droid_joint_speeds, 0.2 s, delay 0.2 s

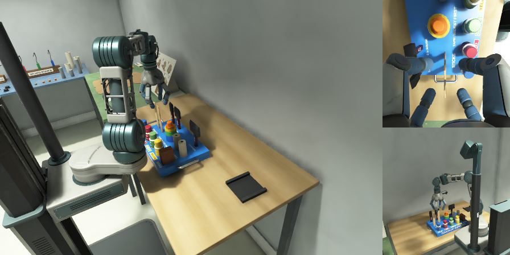R joints 33 -86 6 98 -1 75 -82, 408 190 219, -1 0 -100, -71 70 0, 68, tips 0 -44 157, 43 0 157, 0 43 158, -43 0 158. Torso joints 572. Base. Camera 132 -776 676, 35 77 -53, 88 -46 -8

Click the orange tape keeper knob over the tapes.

[0.01, -0.25, -0.46, 0.11, 0.07, 0.36, 0.17, 0.54, 0.000, 0.000, 0.000, 0.000, 0.000, 0.000, 0.000, 0.000, 0.000, 0.000, 0.000, 0.000, 0.000, 0.000, 0.000, 0.00]
